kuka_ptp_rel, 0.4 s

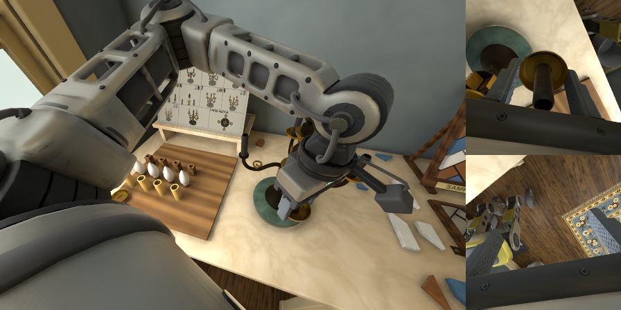R joints 24 116 14 109 129 -115 26, 250 -390 441, 0 0 -100, 0 -100 0, 110. L joints 109 24 -99 122 -75 80 -19, 305 39 222, 0 0 -100, -90 43 0, 56. Torso joints 473. Base. Head 36 44. Camera 106 49 510, 58 43 -69, 59 -80 0

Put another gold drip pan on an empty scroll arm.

R: PTP_REL {A1 -0.19, A2 0.17, A3 0.15, A4 -0.15, A5 0.10, A6 0.02, A7 -0.07}
L: PTP_REL {A1 0.22, A2 -0.36, A3 -1.57, A4 -0.06, A5 -0.35, A6 -1.26, A7 -0.11}
L: GRIP(45.7)
